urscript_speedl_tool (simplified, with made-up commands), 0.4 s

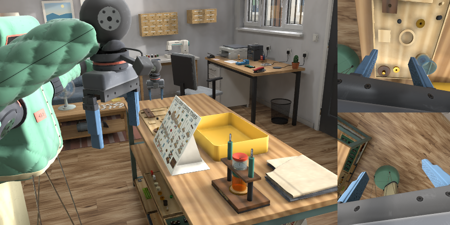R -111 222 566, 0 100 0, -45 0 -89, 110. L -109 559 1969, -1 100 6, 99 0 13, 64. Base. Camera 742, -1 32 95, 100 5 0

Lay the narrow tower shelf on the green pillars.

right: speedl(in_tool([0.000, -0.001, -0.001, 0.00, 0.00, 0.00]), a=5)
right: rq_move(0)
left: speedl(in_tool([0.188, -0.052, 0.143, 0.01, -0.14, -0.34]), a=5)
left: rq_move(107)
set_base([0.000, 0.000, 0.000])
